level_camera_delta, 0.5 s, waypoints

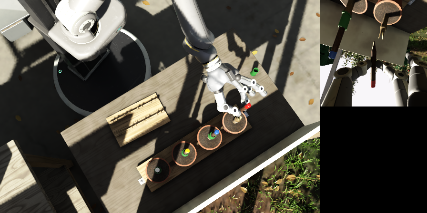R 270 1161 221, 55 42 -72, 71 22 67, 7, tips 0 -17 175, 30 97 176, 0 13 177, -30 95 176. Base. Camera 1443, -1 98 19, 100 1 0

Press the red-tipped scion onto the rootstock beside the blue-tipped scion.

R514515486509509475493t500530483i500500500m500454469r500500500
